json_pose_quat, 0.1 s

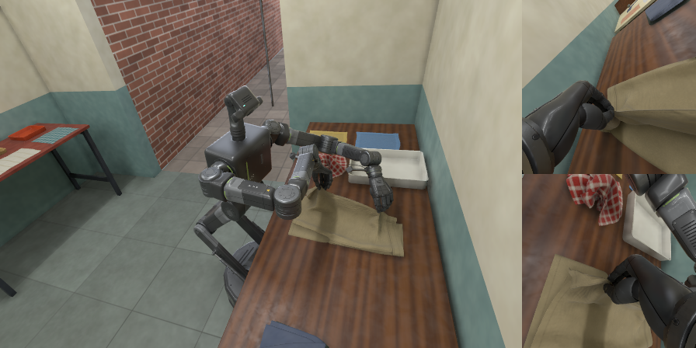R 331 149 115, 12 -29 -95, 17 95 -26, 0, tips 16 47 121, 16 59 125, 3 54 124, -12 51 121, -28 53 109. L 602 143 91, 18 -20 -96, -56 78 -27, 0, tips 15 -47 122, 17 -57 126, 3 -53 124, -12 -49 121, -28 -51 109. Base. Camera 761 -824 986, -50 64 -58, 83 54 -13
{"right": {"position": [0.331, 0.149, 0.115], "rotation": [0.074, 0.074, 0.985, -0.139], "gripper": 0.000, "thumb": [0.016, 0.047, 0.121], "index": [0.016, 0.059, 0.125], "middle": [0.003, 0.054, 0.124], "ring": [-0.012, 0.051, 0.121], "little": [-0.028, 0.053, 0.109]}, "left": {"position": [0.602, 0.143, 0.091], "rotation": [0.057, -0.304, 0.943, -0.123], "gripper": 0.000, "thumb": [0.015, -0.047, 0.122], "index": [0.017, -0.057, 0.126], "middle": [0.003, -0.053, 0.124], "ring": [-0.012, -0.049, 0.121], "little": [-0.028, -0.051, 0.109]}, "base": [0.000, 0.000, 0.000]}

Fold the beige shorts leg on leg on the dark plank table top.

{"right": {"position": [0.328, 0.161, 0.089], "rotation": [0.079, 0.070, 0.983, -0.152], "thumb": [0.019, 0.072, 0.107], "index": [0.020, 0.039, 0.117], "middle": [0.004, 0.047, 0.121]}, "left": {"position": [0.600, 0.151, 0.072], "rotation": [0.057, -0.305, 0.941, -0.138], "thumb": [0.019, -0.073, 0.107], "index": [0.019, -0.037, 0.117], "middle": [0.004, -0.046, 0.121], "little": [-0.027, -0.051, 0.109]}}
